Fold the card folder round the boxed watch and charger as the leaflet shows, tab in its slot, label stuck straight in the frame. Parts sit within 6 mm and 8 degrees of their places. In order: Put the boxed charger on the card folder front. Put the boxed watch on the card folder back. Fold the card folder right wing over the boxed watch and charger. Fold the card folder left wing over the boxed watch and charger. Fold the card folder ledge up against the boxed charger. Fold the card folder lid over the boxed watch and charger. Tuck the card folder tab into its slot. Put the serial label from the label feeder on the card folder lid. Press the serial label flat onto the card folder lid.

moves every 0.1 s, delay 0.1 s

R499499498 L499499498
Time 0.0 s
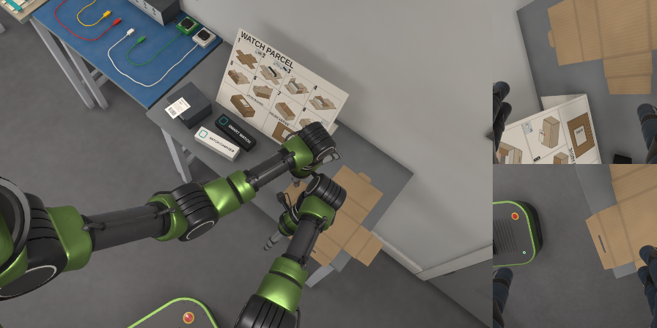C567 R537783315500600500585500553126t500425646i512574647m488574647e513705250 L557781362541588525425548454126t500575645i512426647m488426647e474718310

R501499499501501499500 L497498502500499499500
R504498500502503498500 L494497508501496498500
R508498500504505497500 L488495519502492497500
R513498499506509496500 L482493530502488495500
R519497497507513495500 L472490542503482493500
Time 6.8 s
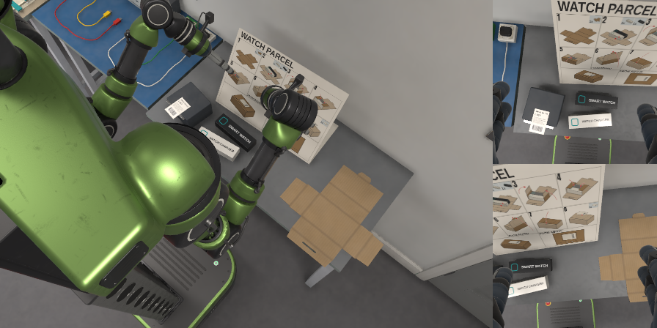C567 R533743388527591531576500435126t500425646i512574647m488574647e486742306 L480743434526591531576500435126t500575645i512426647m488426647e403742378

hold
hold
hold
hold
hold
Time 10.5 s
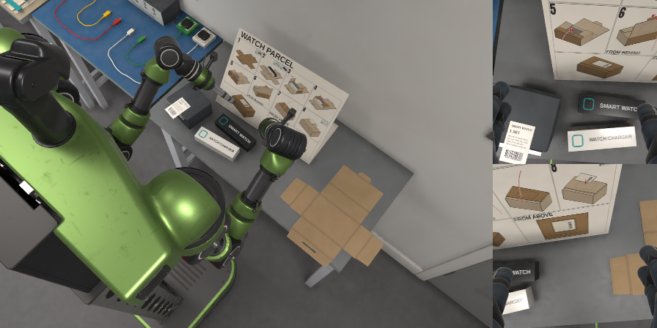C567 R533784389527591530576500435126t500425646i512574647m488574647e487783307 L480784435526591531576500435126t500575645i512426647m488426646e403783378

Lt500522486i500478487m500478487
Lt500523484i500477485m500477485
Li500483488m500484488
hold
Li500497497m500496497
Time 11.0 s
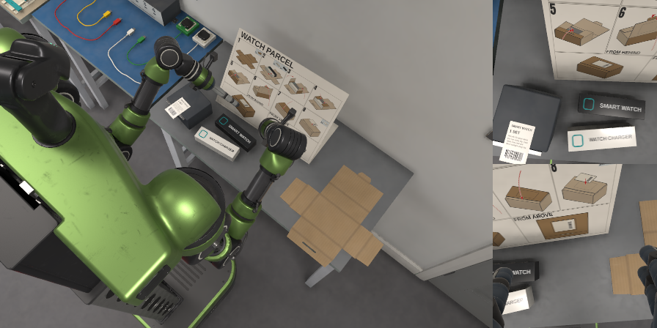C567 R533784389527591530576500435126t500425646i512574647m488574647e486783306 L480784435526591531576500435126t500602628i512399630m488400631e403783378

Lt500501499
Lt500497502i500504502m500504502
L500504494498499501500i500502502m500503503
L500511487496498503500t500498501i500502502m500502501
L500524474492496507500t500498502i500504503m500503502
L501535463488495510500t500492506i500509506m500508505
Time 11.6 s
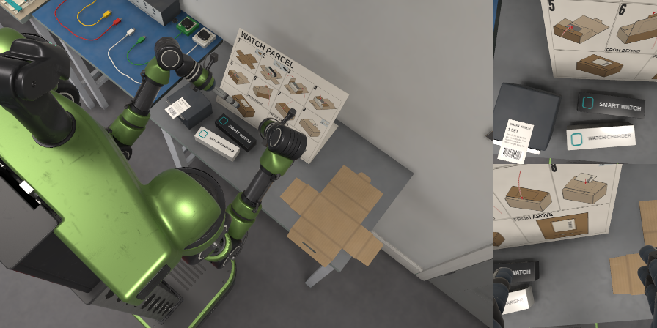C567 R533784389527591530576500435126t500425646i512574647m488574647e486783306 L480786433524593529577500436126t500600629i512401631m488401631e403783377

L501546456485493512500t500499501i500498499m500499500
L501552453484493513500t500495503i500501500m500502501
L501556454484493513500t500503497i500497497m500498498
L501555456485493512500
L500547464488494509500
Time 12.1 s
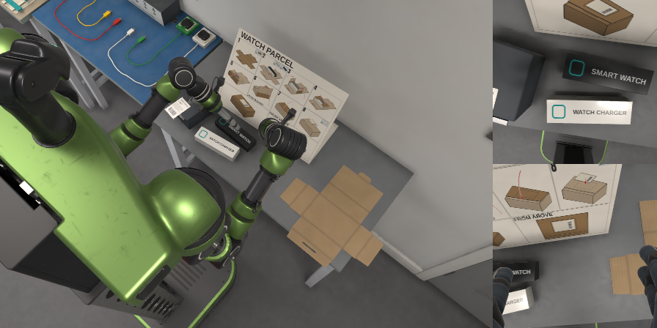C567 R533784389527591530576500435126t500425646i512574647m488574647e486783306 L480805416506599511582501443126t500596632i512404633m488404633e399783372

L500536472491496507500
L499523482
L500512491497499502500
hold
hold
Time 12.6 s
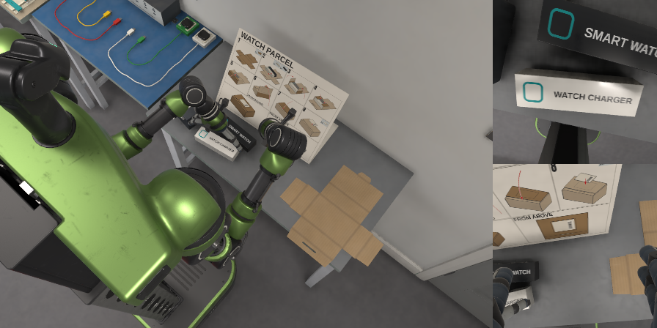C567 R533784389527591530576500435126t500425646i512574647m488574647e487783307 L480817407498600501584502447126t500598630i512403632m488403632e397783370

hold
L499499499
L499500499
L499506499
L500514499
L501524499
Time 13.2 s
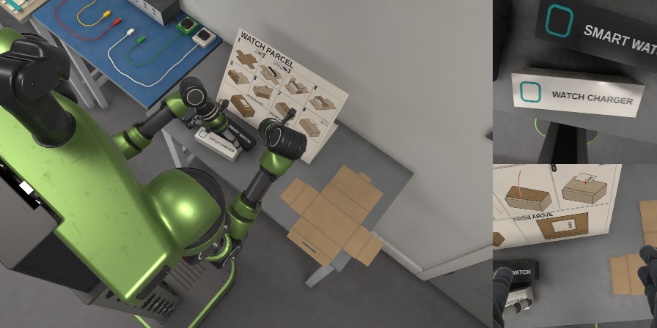C567 R533784389527591530576500435126t500425646i512574647m488574647e486783306 L481818407498600501585502447126t500598630i512403632m488403632e396783370

L502530498
L501529498
L500523499
L499514499
hold
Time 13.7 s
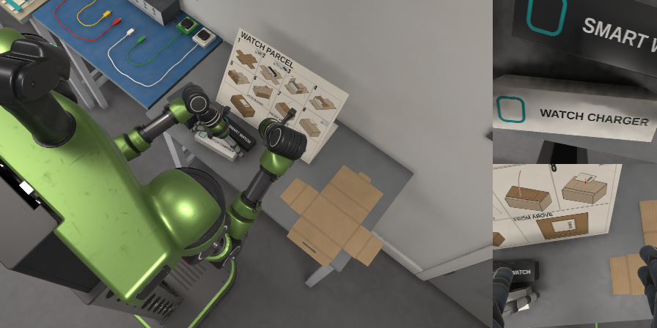C567 R533784389527591530576500435126t500425646i512574647m488574647e486783306 L481828406498600501585502447126t500598630i512403632m488403632e395783369

hold
hold
hold
Lt500496502i500504502m500504502
Lt500488509i500512508m500512508
Lt500488509i500513509m500513509
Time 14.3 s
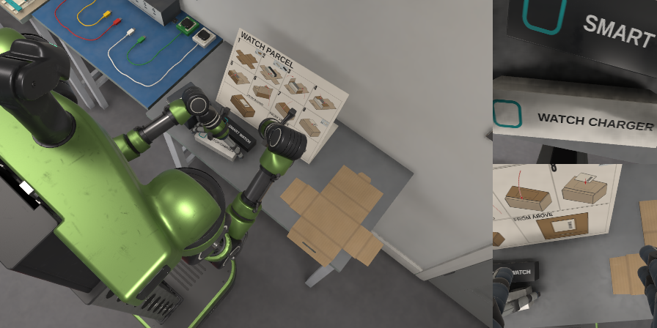C567 R533784389527591530576500435126t500425646i512574647m488574647e486783306 L481829406498600501585502447126t500593633i512407634m488407634e395783369

Lt500494504i500511507m500511507
Lt500493504i500502500m500502500
Li500501499m500501499
Lm500500499
Li500502501m500502501
L499500500
hold
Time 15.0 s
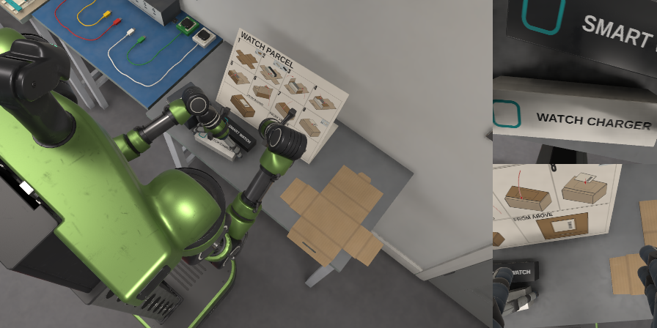C567 R533784389527591530576500435126t500425646i512574647m488574647e487783306 L481829406499600501585502447126t500591636i512409635m488409635e395783369

hold
hold
hold
Lt500495502i500504502m500503502
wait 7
L500498500
Lt500496503i500504503m500504503
L500497499
L499497499
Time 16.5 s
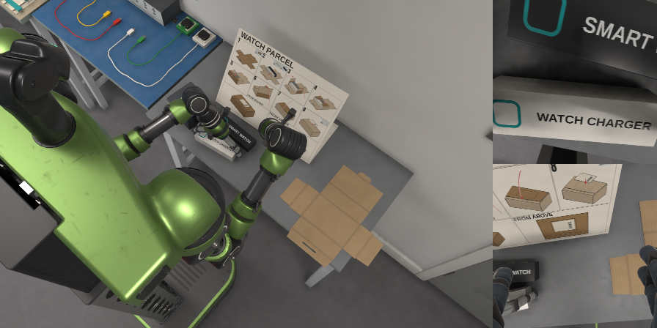C567 R533784389527591530576500435126t500425646i512574647m488574647e487783307 L481829406498600501585502447126t500590635i512409635m488409636e395783369

hold
L499498499t500494504i500506503m500506503
L499498499t500493504
Lt500492505i500507504m500507503
L500497500t500491505
L500496500t500490505i500507504
